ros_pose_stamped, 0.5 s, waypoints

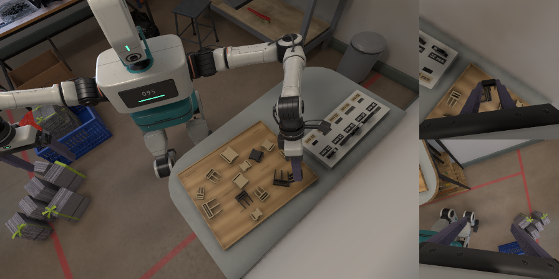R 330 -350 232, 0 0 -100, 0 -100 0, 128. L 536 431 106, 42 12 -90, 84 -44 33, 39. Base. Camera 746 157 833, -50 2 -87, 23 97 -11
right_pose: {position: {x: 0.3300, y: -0.3501, z: 0.2319}, orientation: {x: -1.000, y: 0.000, z: 0.001, w: 0.001}}
right_gripper: {position: 0.1280}
left_pose: {position: {x: 0.5357, y: 0.4307, z: 0.1062}, orientation: {x: 0.820, y: 0.526, z: 0.214, w: 0.062}}
left_gripper: {position: 0.0390}
base: {forward: 0.0000, left: 0.0000, turn_left: 0.000}

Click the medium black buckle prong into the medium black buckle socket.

right_pose: {position: {x: 0.3300, y: -0.3500, z: 0.2318}, orientation: {x: -1.000, y: 0.000, z: 0.000, w: 0.000}}
left_pose: {position: {x: 0.4890, y: 0.5496, z: 0.1162}, orientation: {x: 0.872, y: 0.314, z: 0.371, w: -0.052}}
left_gripper: {position: 0.0001}
